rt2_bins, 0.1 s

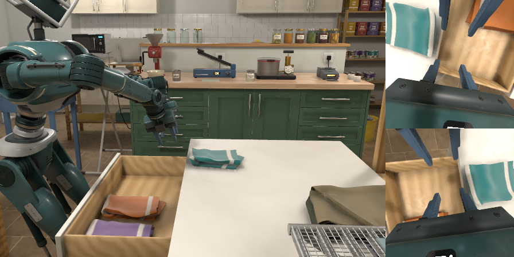R 502 -33 891, 22 41 -88, 97 3 26, 47. L 499 56 892, 25 -30 -92, -97 -2 -26, 47. Base. Camera 664 -1319 1312, -5 96 -28, 100 5 0

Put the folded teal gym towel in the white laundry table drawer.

0 140 125 128 128 125 126 146 139 125 127 129 126 128 145 128 128 128
